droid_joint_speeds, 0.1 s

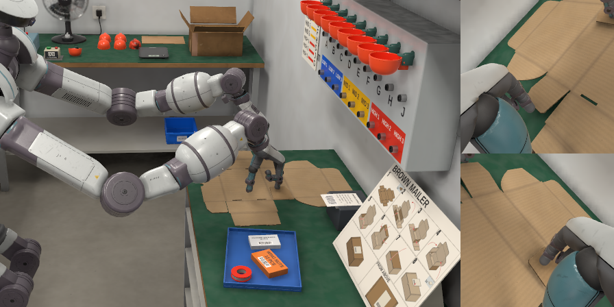R joints 86 15 -35 70 37 -82 5, 933 -84 38, -13 -5 -99, 92 38 -14, 61, tips 22 2 153, 21 113 154, 9 55 93. L joints 85 22 -30 70 41 -84 -1, 933 210 51, -15 6 -99, -92 35 16, 60, tips 22 -3 154, 20 -113 154, 9 -54 93. Torso joints 383. Base. Camera 542 -1820 952, 14 90 -41, 99 -14 4

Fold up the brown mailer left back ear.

[0.00, 0.00, 0.00, -0.01, 0.00, 0.01, -0.01, 0.45, 0.000, 0.000, 0.000, 0.000, 0.000, 0.000, 0.000, 0.000, 0.000, 0.10, -0.08, -0.02, -0.02, -0.03, -0.08, 0.06, 0.49, 0.000, 0.000, 0.000, 0.000, 0.000, 0.000, 0.000, 0.000, 0.000, 0.000, 0.000, 0.000, 0.00]
